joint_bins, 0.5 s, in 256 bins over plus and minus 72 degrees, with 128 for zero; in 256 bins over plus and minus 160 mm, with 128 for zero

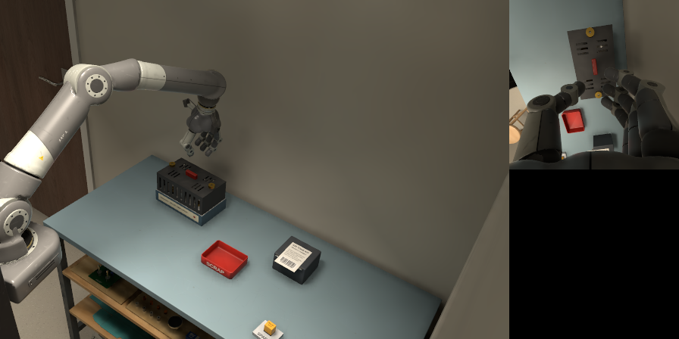R joints 8 48 -27 64 7 88 -38, 719 -211 277, 9 19 -98, 90 -43 0, 30, tips 0 -28 176, 30 26 178, 0 26 178, -30 26 178. Torso joints 873. Base. Camera -629 -861 1272, 77 25 -58, 37 -93 9

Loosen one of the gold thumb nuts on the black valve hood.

109 132 110 130 135 127 198 51 128 128 128 128 128 128 128 128 128 128 128 128 128 128 128 128
